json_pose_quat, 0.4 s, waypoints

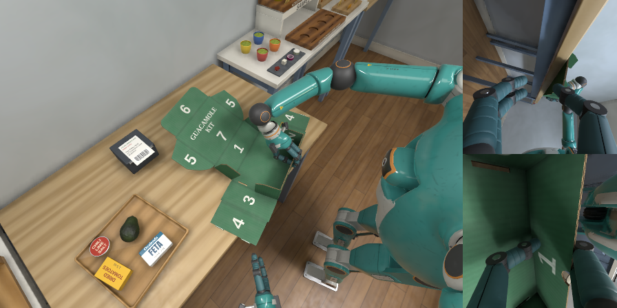R 414 -15 850, -61 -1 -79, -79 -1 61, 0, tips 0 -7 141, 12 10 144, -12 10 144. L 395 335 777, 59 -80 -9, 23 5 97, 40, tips 0 29 145, 12 -28 146, -12 -28 146. Base. Camera 402 473 1564, 26 -49 -83, -89 -46 -1
{"right": {"position": [0.414, -0.015, 0.850], "rotation": [0.232, 0.675, -0.663, -0.226], "gripper": 0.000, "thumb": [0.000, -0.007, 0.141], "index": [0.012, 0.010, 0.144], "middle": [-0.012, 0.010, 0.144]}, "left": {"position": [0.395, 0.335, 0.777], "rotation": [0.659, 0.674, 0.304, 0.140], "gripper": 0.040, "thumb": [0.000, 0.029, 0.145], "index": [0.012, -0.028, 0.146], "middle": [-0.012, -0.028, 0.146]}, "base": [0.000, 0.000, 0.000]}

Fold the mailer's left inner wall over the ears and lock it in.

{"right": {"position": [0.411, -0.017, 0.845], "rotation": [0.239, 0.674, -0.661, -0.226], "thumb": [0.000, 0.006, 0.134], "index": [0.012, 0.001, 0.140], "middle": [-0.012, 0.001, 0.141]}, "left": {"position": [0.403, 0.323, 0.775], "rotation": [0.658, 0.674, 0.305, 0.140]}}
